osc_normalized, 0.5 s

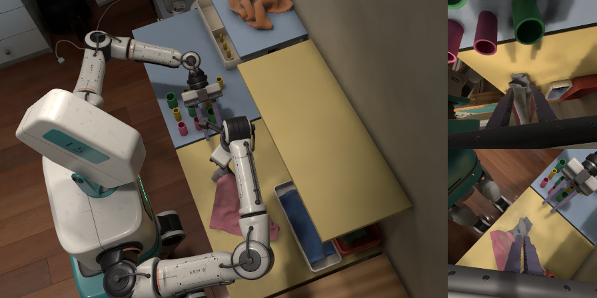R 392 24 271, -10 25 -96, 83 55 6, 6. L 405 209 97, -4 -79 -61, 100 -4 0, 40. Base. Camera 267 -600 1515, 9 46 -88, 93 -35 -9

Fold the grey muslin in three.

[-0.035, 0.029, 0.095, -0.065, -0.055, 0.441, 0.90, 0.027, -0.031, 0.017, -0.047, 0.002, -0.105, 0.38, 0.000, 0.000, 0.000]
